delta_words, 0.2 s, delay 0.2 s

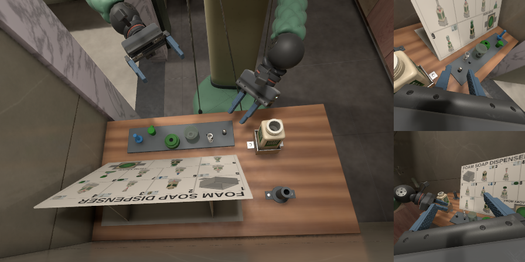R -148 462 381, 57 7 -82, -82 1 -57, 110. L 54 590 285, -57 64 -51, -67 0 75, 38. Camera 690, -11 92 37, 99 12 0

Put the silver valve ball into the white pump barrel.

R left 1 near 1 L left 20 down 35 near 3 ccw 1
